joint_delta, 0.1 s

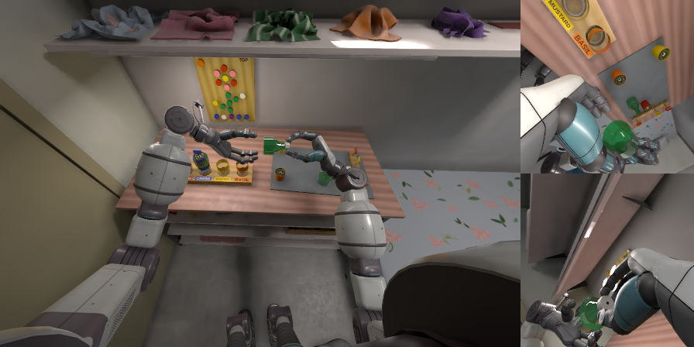R joints 5 11 14 112 108 -52 -9, 564 -189 298, 18 98 0, 88 -16 44, 20, tips 21 38 152, 33 79 154, 8 78 153. L joints 38 16 -19 105 78 -98 127, 589 -52 299, -18 -98 0, 0 0 100, 79, tips 21 -8 153, 33 -108 155, 9 -108 155. Torso joints 554. Base. Head -8 53. Camera 122 -11 746, 60 -9 -80, -15 -99 0

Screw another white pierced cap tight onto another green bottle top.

R500500500500500500500485t501520494i499489497m500492497 L500500500500500500500501t500500500i500500500m500500500 B500500500
